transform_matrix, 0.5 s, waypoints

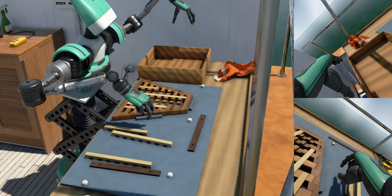R 479 -325 923, 9 13 -99, 99 -8 8, 2, tips 16 35 125, 21 68 125, 6 34 76, -12 69 122, -19 33 63. L 462 473 1101, 0 0 -100, -100 0 0, 96, tips 15 12 123, 21 -106 124, 4 -106 125, -12 -107 122, -28 -104 102. Base. Camera 923 -1483 1677, -31 82 -48, 95 32 -6
right matrix: 0.074 0.993 0.088 0.479 0.988 -0.084 0.126 -0.325 0.133 0.078 -0.988 0.923; gripper: 0.002; thumb: 0.016 0.035 0.125; index: 0.021 0.068 0.125; middle: 0.006 0.034 0.076; ring: -0.012 0.069 0.122; little: -0.019 0.033 0.063
left matrix: 0.001 -1.000 -0.002 0.462 -1.000 -0.001 -0.002 0.473 0.002 0.002 -1.000 1.101; gripper: 0.096; thumb: 0.015 0.012 0.123; index: 0.021 -0.106 0.124; middle: 0.004 -0.106 0.125; ring: -0.012 -0.107 0.122; little: -0.028 -0.104 0.102
base: 0.000 0.000 0.000

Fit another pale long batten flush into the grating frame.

right matrix: 0.606 0.785 0.130 0.487 0.783 -0.617 0.079 -0.367 0.142 0.054 -0.988 0.924; thumb: 0.017 0.034 0.125
